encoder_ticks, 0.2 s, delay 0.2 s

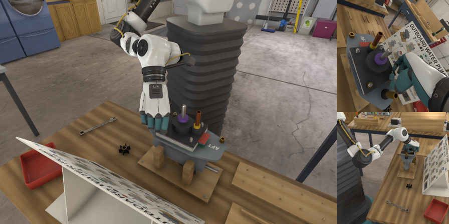R joints -6 45 109 24 -68 36, 429 -449 194, 0 -1 -100, 94 -34 0, 3, tips 19 33 106, 18 59 108, 6 43 72, -10 40 64, -21 40 58. Torso joints 450. Base. Camera 796 -610 562, -71 35 -61, 44 90 1
1985,2562,3292,2320,1277,2461,3,19,33,106,18,59,108,6,43,72,-10,40,64,-21,40,58,450,0,0,2048

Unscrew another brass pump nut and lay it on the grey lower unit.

1984,2563,3291,2322,1280,2462,8,18,30,106,17,64,108,6,43,73,-10,40,65,-21,40,59,450,0,0,2048
